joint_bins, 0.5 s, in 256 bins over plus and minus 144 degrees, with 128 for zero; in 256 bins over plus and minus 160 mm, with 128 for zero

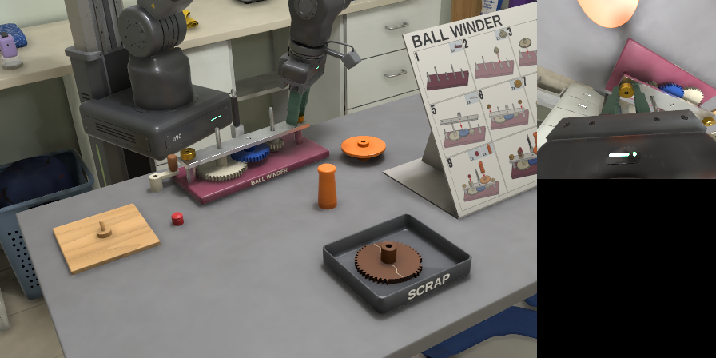R joints -4 38 89 -2 65 170, 502 -42 78, -21 -5 -98, 26 -97 0, 24. Torso joints 487. Camera 1176 -895 543, -58 65 -48, 77 63 -7

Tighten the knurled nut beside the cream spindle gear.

128 128 128 128 128 128 91 128
